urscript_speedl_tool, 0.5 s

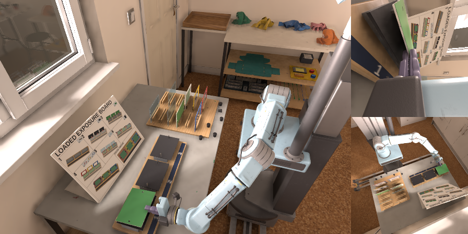R -117 860 451, -95 13 29, -12 -99 4, 2. Base. Camera 1665, -1 65 76, 100 1 0

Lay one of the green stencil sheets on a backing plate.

speedl(in_tool([0.000, -0.019, 0.002, 0.00, 0.00, 0.00]), a=5)
rq_move(253)
set_base([0.000, 0.000, 0.000])
